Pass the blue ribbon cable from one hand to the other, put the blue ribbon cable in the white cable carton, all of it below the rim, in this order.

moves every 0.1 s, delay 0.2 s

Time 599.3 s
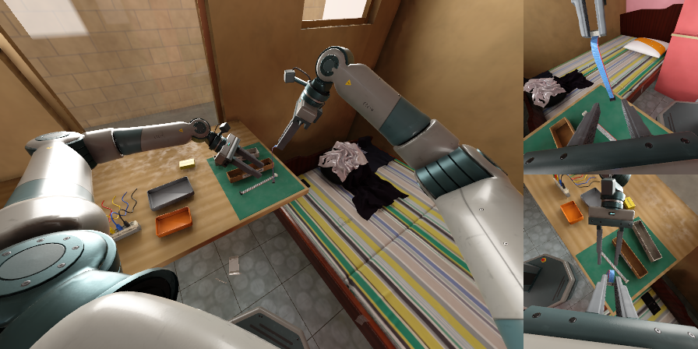C544 R517587378461591511526500597017e595558311 L502619378580559486483500401048e377567341

R502499499500502500500 L525522495501501500500
L522519496500501500500
L515513497
hold
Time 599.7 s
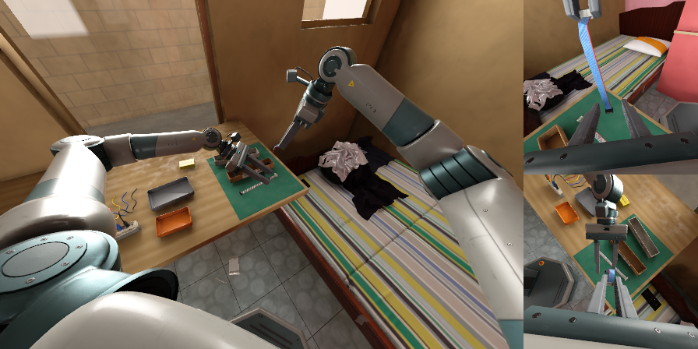C544 R519587378461591512530500595017e597559310 L511627377580559486482500402048e383572345

hold
hold
hold
hold
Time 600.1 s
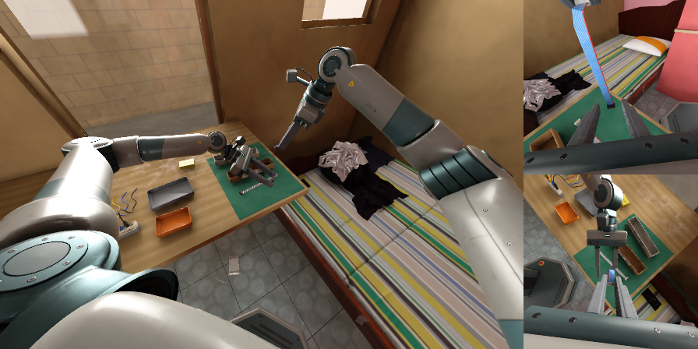C544 R519587378461591512531500595017e597559310 L513630377580558485481500402048e386574347

hold
hold
hold
hold
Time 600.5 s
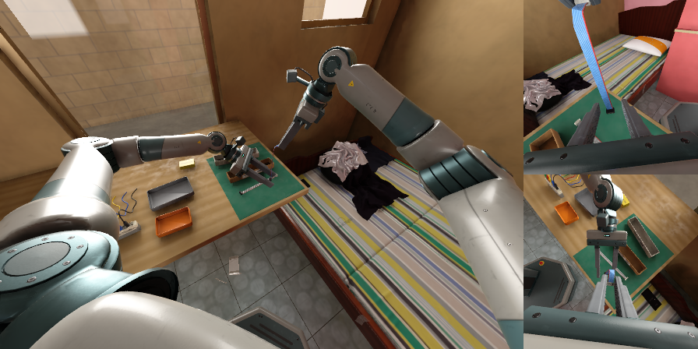C544 R519587378461591512531500595017e597559310 L513630377580559485481500402048e386574347

hold
hold
hold
hold
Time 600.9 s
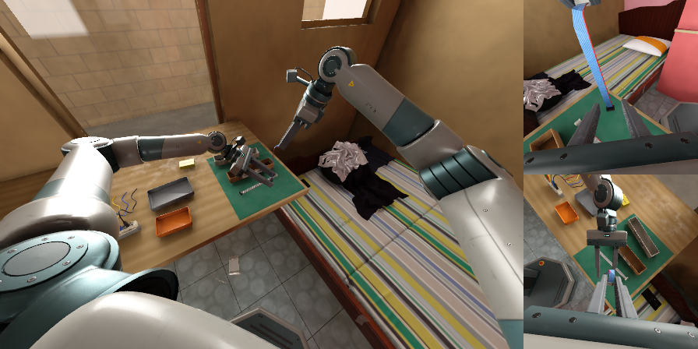C544 R519587378461591512531500595017e597559310 L513629377580559485481500402048e386574347

hold
L501499499500500500467
hold
hold
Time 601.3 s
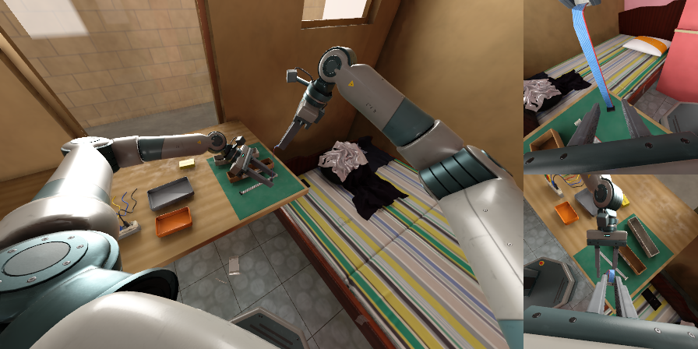C544 R519587378461591512531500595017e597559310 L513629377580559485482500402048e386574347

L500499498500500500497
R503504500501500501500 L500494501501501502500
R509513503502500504500 L501486506502502505500
R516527508503500508500 L502473514503503509500
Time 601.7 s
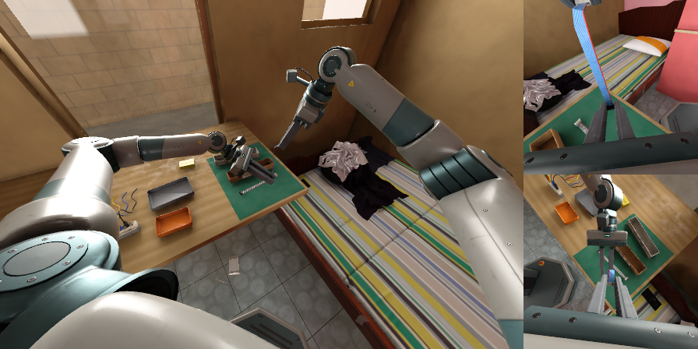C544 R519587378461591512531500595017e597559310 L513630377580558485481500402017e386574347

R524540513504500513500 L503463521503504513500
R525551517504500515500 L504453527504505517500
R522557521505500516500 L503448530505505519500e537461528
R514559524505500515500 L502446531505505519500e540458527
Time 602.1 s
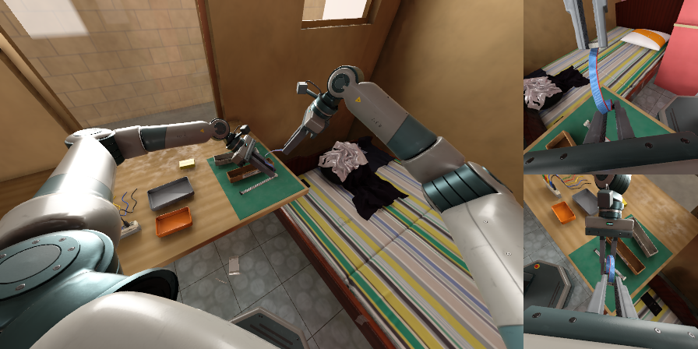C544 R524596381453587515531500595017e601566308 L514621382573566484478501402017e390570350

R506558526505500514500 L501447530505505519500
R501552525504501512500 L500452526504505516500
R499542521504501509500 L501461521504504513500
R499529514503501506500 L501474513503502509500
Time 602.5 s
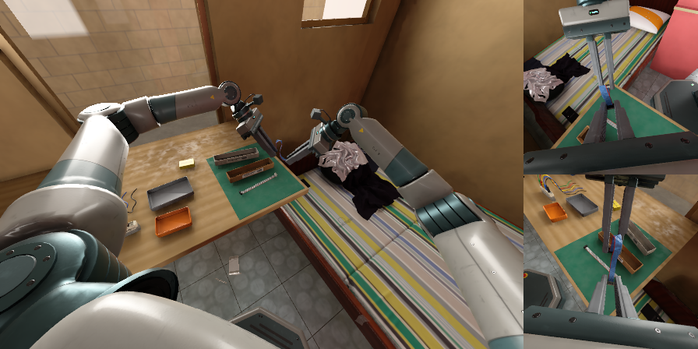C544 R528615389439577519530500595017e604583302 L514604392557581484472500404017e401557358

R499514507 L501485506
R499505502
hold
hold
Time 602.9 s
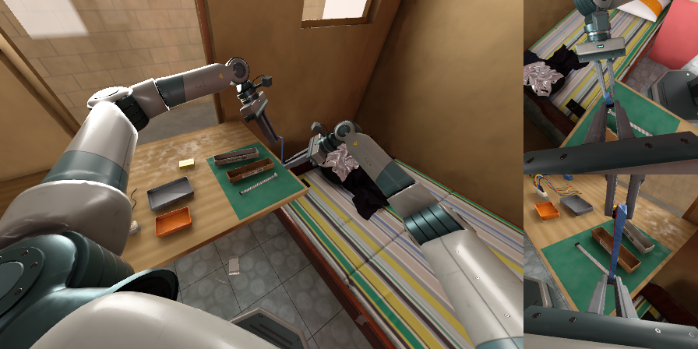C544 R528625394434572521531500595017e601591300 L514596397548586485470500405017e410549362

hold
hold
hold
R500498499
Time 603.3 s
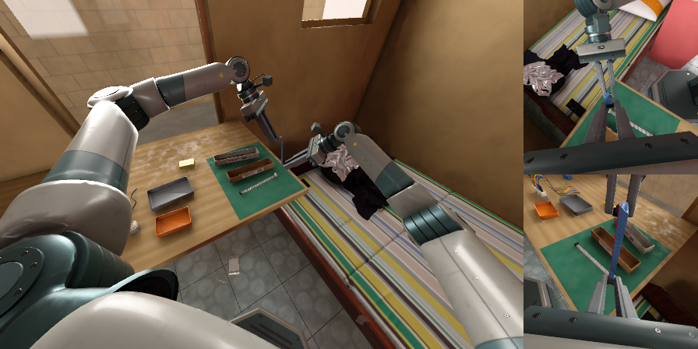C544 R528625394434572522531500595017e601591300 L514596397548587485470500405017e410549362

R500498500
hold
hold
hold
hold
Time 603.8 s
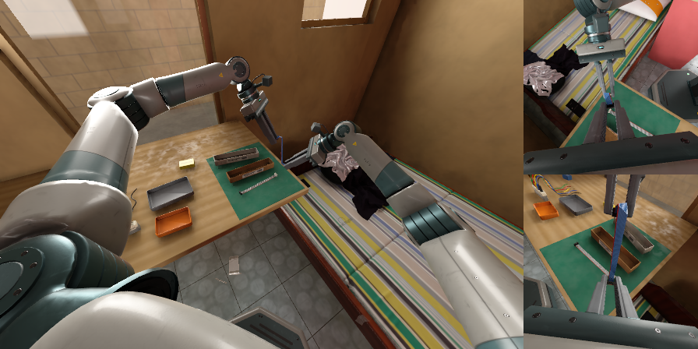C544 R528625395434572522531500595017e600591301 L514596397548586485470501405017e410549362

R501499498500500500528
hold
hold
hold
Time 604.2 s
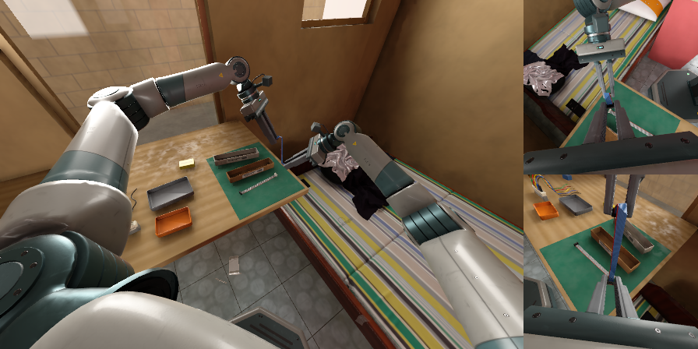C544 R528625395434572522531500595017e600591301 L514596397548586485470500405017e410549362

R506497497 L500499500500500501500
R516494494 L498500503501499501500
R529489488500501500500 L494500507501497502500
R541483480499502499500 L490500511502494502500
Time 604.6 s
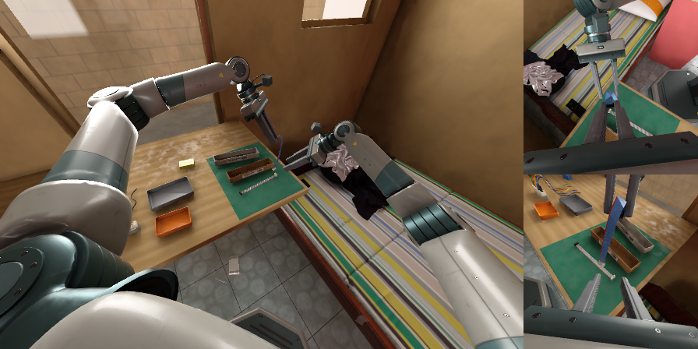C544 R528625395434572521531500595045e601591301 L514596397548587485470500405017e410549362

R546477471499505497500 L485500517503492503500
R544471462498508495500e545494473 L481501522505489504500
R538468456497511493500 L476502529506487505500
R532466454496512493500 L471503535507484505500
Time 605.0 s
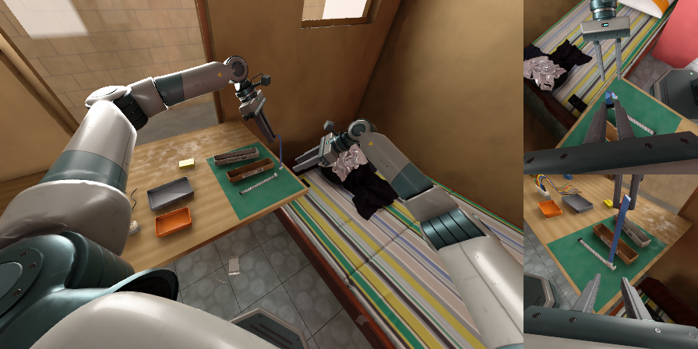C544 R539621390435573523533500594045e610590295 L511596401547588489475501403017e409548362

R526469458496511493500 L466504540508482506500
R520474465496509494500 L462504544508480507500
R513482476497506496500 L461503546509479507500e494493497
R508490486 L461503545508480507500e495493497
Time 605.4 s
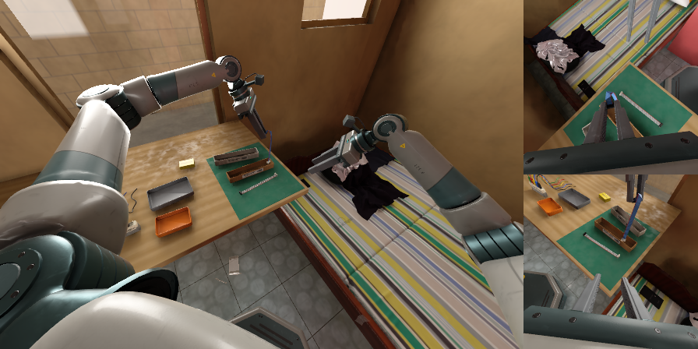C544 R550611376445578528545500589045e625587286 L503598412542591502490507401017e405547361

L464503541508481507500
L468502536507483506500
R500499498500500500500 L473501530506486506500
L478501525505488504500
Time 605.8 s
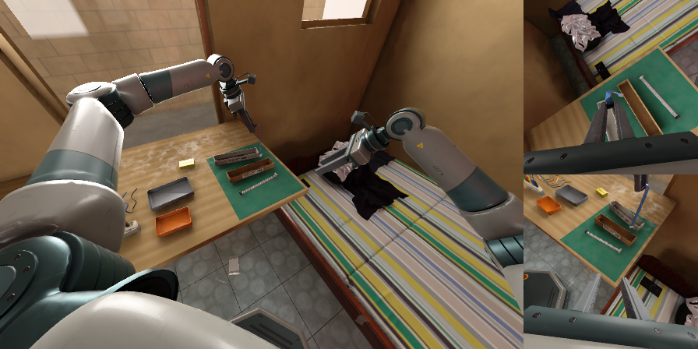C544 R554606370449581529550500587045e629584283 L490599427533592519512516402017e403545359

L483500519504491504500
R500499499 L488500513503493503500
L493499507
L496499503502498501500
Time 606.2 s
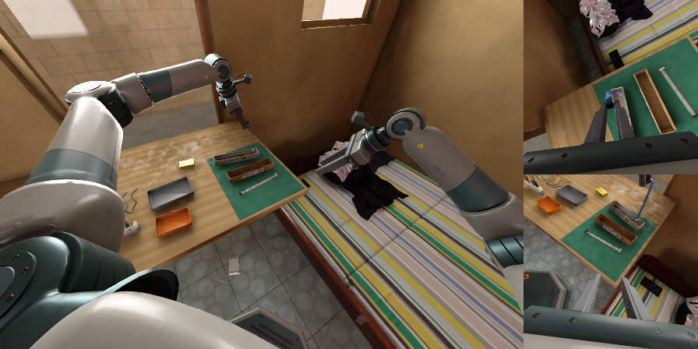C544 R554607370449581529550500587045e629584283 L482601436525593528525522406017e403545359

hold
L500498499
hold
hold
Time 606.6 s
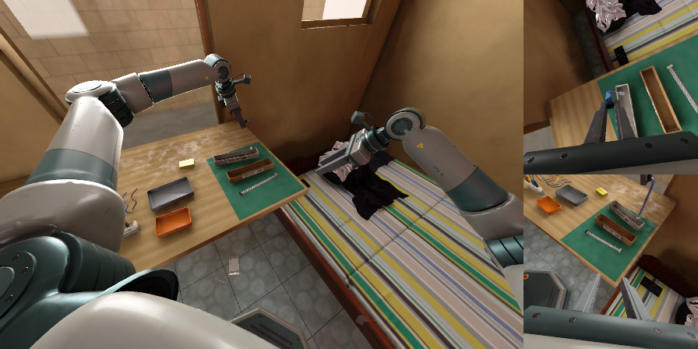C544 R554607370449581529550500587045e629584283 L480601439522592531528524407017e403544359

hold
hold
hold
hold
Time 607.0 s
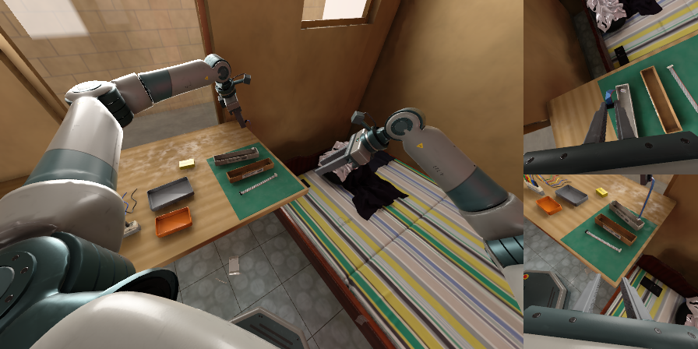C544 R554607370449581529550500587045e629584283 L480601439522592531528525407017e403544359

hold
hold
hold
hold
